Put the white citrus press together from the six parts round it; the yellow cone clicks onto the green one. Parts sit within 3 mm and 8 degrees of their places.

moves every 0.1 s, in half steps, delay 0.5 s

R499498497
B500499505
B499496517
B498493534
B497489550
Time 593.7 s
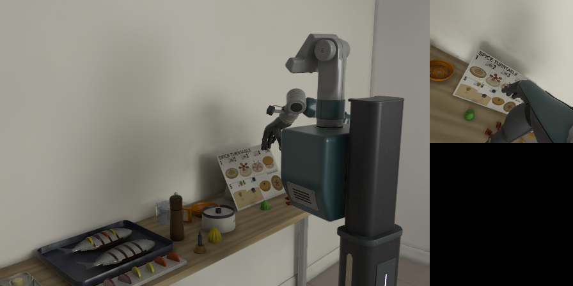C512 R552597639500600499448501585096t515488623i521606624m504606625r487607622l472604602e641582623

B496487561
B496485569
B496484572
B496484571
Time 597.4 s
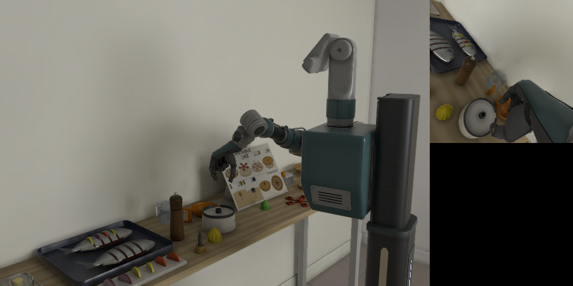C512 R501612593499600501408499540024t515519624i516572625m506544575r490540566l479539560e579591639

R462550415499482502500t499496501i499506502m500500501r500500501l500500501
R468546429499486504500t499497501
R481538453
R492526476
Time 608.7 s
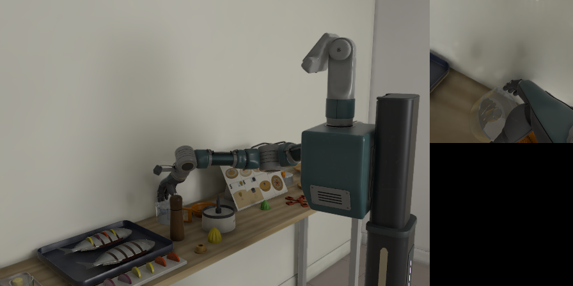C512 R452643617501600500441500581096t515487621i521610621m504614620r488615617l472612597e548600619

Rm500494502r500495500
Rm500494501r500495500l500501500
Rt500505502i500497501m500499500r500502500
Rt500512504i500493503m500499500l500501500
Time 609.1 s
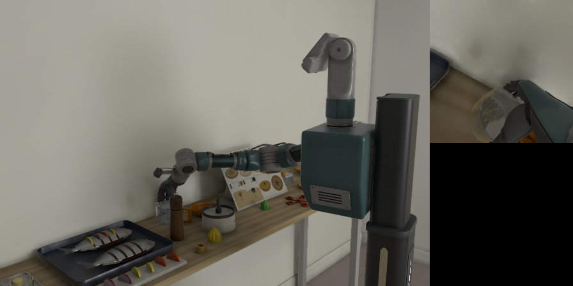C512 R452645617500600500441500581096t515481619i521613620m504610623r488608621l472602603e548601619

Rt500520505i500489504m500497501r500502500
Rt500518504i500490504m500495501l500499500
Rm500492501r500498500
R501498498i500493502m500490500
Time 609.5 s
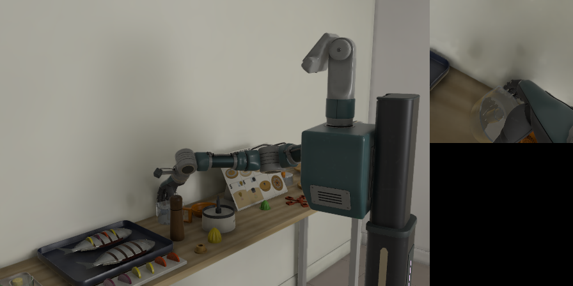C512 R452645617500600500441500581096t515480619i521614619m504605626r488602622l472602603e548601619

R501486496500498500500
R501472496500494500500l499502499
R503452497499484502500t500514503m500491501
R506438496500472500500
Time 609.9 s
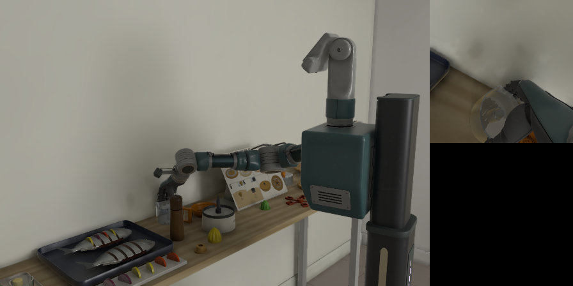C512 R452645617500600500441500581096t515491622i521607622m504606626r488604622l472602604e548601619

R508436494500464500500e520472528
R511444493500462500500e523472530
R515452493500460500500
R518458491500460500500
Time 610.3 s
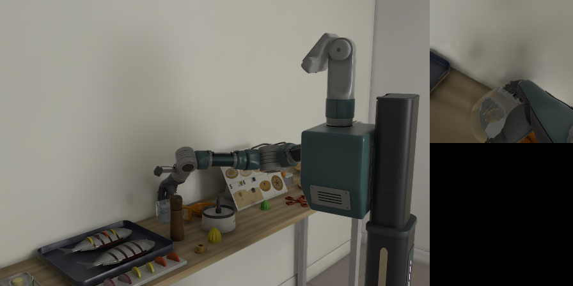C512 R452642617500600500439500579096t515490622i521606623m504605625r488603622l472599605e549599621

R519462490500460500500
R521468488500460500500
R524470487500460500500
R526474488500460500500
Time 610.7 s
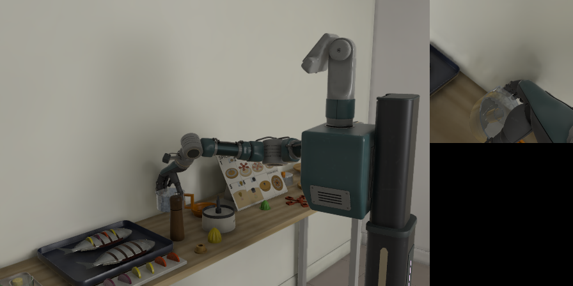C512 R454631616500600500423500564096t515490623i521606623m504605625r488603622l472599605e553595625

R526476488500460500500
R528478487500462500500
R529480485500460500500
R533482486500460500500
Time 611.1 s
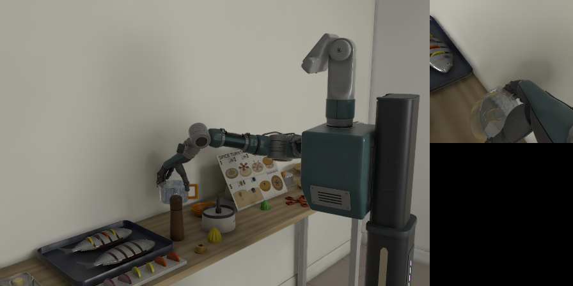C512 R458623615500600500407500536096t515490623i521606623m504605625r488603622l472600605e560592631

R533484484500460500500e525492513
R536486483501462498500
R538488482501462498500
R539490480500460500500
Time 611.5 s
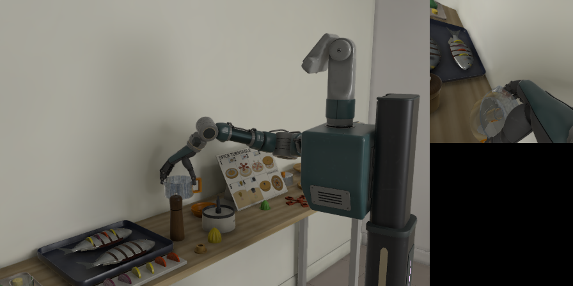C512 R463619613500600500401500512096t515490623i521606623m504605625r488603622l472600605e565591634

R540490482500460500500t499513502i499494502m501490501r500499500
R541490481500460500500
R543490481501460498500
R541490481501460498500t498512502i500491503m501488501r500497501
